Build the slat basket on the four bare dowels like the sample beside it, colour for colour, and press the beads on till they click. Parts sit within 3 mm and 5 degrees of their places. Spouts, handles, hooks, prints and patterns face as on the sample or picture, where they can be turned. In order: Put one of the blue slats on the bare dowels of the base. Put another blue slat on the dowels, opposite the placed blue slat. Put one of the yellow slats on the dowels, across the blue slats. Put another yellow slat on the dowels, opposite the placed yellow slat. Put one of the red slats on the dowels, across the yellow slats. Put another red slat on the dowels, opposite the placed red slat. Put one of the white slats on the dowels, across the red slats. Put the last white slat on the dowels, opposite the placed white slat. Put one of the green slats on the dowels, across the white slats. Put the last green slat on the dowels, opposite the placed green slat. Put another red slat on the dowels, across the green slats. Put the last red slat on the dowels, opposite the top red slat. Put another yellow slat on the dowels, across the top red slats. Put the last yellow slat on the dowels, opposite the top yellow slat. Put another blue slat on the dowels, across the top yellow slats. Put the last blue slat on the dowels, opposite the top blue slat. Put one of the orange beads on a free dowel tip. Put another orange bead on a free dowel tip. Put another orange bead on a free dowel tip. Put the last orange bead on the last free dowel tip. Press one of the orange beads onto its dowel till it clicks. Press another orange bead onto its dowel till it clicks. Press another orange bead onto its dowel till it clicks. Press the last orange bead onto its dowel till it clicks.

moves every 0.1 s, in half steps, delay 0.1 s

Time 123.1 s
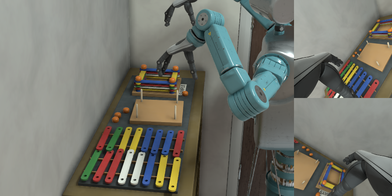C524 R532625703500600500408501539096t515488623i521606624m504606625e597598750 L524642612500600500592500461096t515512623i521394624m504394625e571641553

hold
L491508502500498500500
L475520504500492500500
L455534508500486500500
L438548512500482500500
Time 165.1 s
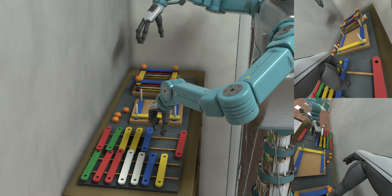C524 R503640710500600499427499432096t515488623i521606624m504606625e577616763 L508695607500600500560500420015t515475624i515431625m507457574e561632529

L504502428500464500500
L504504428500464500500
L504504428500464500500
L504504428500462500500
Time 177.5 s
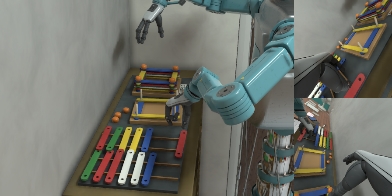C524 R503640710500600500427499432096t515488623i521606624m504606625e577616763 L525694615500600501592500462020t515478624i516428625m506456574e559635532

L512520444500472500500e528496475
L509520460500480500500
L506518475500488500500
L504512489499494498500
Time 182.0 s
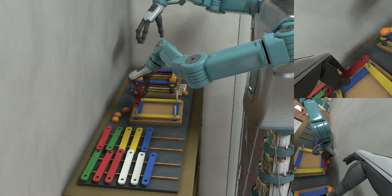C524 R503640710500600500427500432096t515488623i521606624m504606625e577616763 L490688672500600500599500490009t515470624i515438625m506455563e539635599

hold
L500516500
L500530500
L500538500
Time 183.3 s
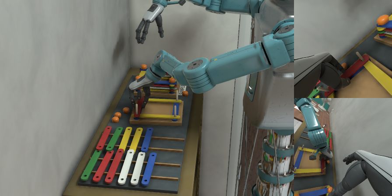C524 R503640710500600500427499432096t515488623i521606624m504606625e577616763 L490698671500600500599500490009t515470624i515438625m506455563e541640601

Lt500501500i500499500m500500501
Lt500501500i500499500m500500501
Lt500502500i500498500
Lt500502500i500498500
Lt500504500i500497500
Lt500503500i500496500m500500501
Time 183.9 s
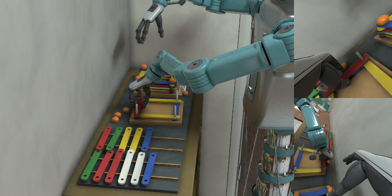C524 R503640710500600500427500432096t515488623i521606624m504606625e577616763 L490698671500600500599500490014t515474624i515434626m506455564e541640601

Lt500501500i500497500m500501505
Lm500500504
L500496500m500502505
L498480494m500501504
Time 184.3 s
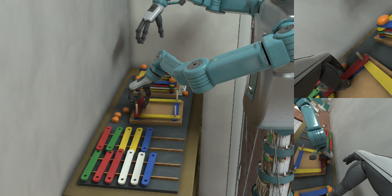C524 R503640710500600500427500432096t515488623i521606624m504606625e577616763 L490698671500600500599500490016t515475624i515431626m506456568e541640601

L493460485m500500505
L479446461m500500504
L466442435497500500500e478468444
L456450420m500500502e480468434
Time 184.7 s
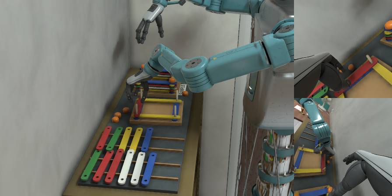C524 R503640710500600500427499432096t515488623i521606624m504606625e577616763 L485688663500600499599500490016t515475624i515431626m506457573e538635593

L455464416497502500500e487476433
L453492412e495490437
L453516410e502500442
L453532410497500500500e507506448
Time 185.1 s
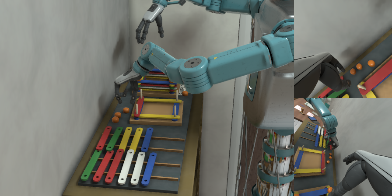C524 R503640710500600499427499432096t515488623i521606624m504606625e577616763 L475685645500600498599500489016t515475624i515431626m507457574e536632579

L451534411e508506455
L451536411498502501500e507506461
L454534411498502501500
L456532417
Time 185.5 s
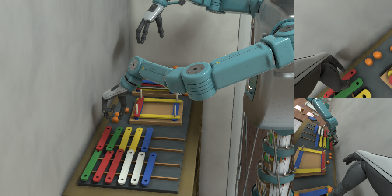C524 R503640710500600500427499432096t515488623i521606624m504606625e577616763 L465693626500600496599500488016t515475624i515431626m507457574e538633570

L462530428497500500500
L474526452
L487522474498500501500
L494514489
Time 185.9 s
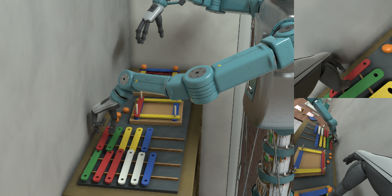C524 R503640710500600500427500432096t515488623i521606624m504606625e577616763 L459698615500600495599500488016t515475624i515431626m507457574e539635569

hold
hold
hold
L500508503
L498516504
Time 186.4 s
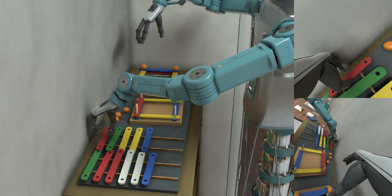C524 R503640710500600500427499432096t515488623i521606624m504606625e577616763 L458699614499600495599500488016t515475624i515431626m507457574e539635569

L498514501
L498508501
L496504501
L494502502
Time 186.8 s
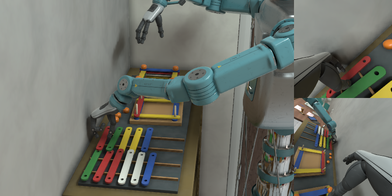C524 R503640710500600500427500432096t515488623i521606624m504606625e577616763 L458702615499600495599500488016t515475624i515431626m507457574e539636571

L493498501
L494498499
L500502500
L506504501
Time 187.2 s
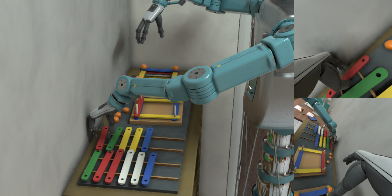C524 R503640710500600500427500432096t515488623i521606624m504606625e577616763 L457702615499600495599500488016t515475624i515431626m507457574e539636572

L506506498
L503508497
hold
hold
